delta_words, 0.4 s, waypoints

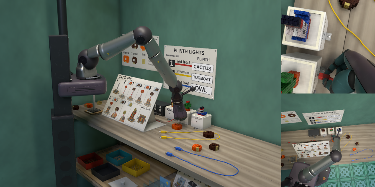R 244 553 1644, -2 63 78, 34 74 -59, 0, tips 13 38 123, 16 59 126, 7 45 64, -10 41 57, -22 41 52. Base. Camera 602, 0 24 97, 100 0 0

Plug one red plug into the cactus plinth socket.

R right 6 up 4 away 8 tipaway 0t507534481i509460475m500500500r500501499l500500499 B500500501
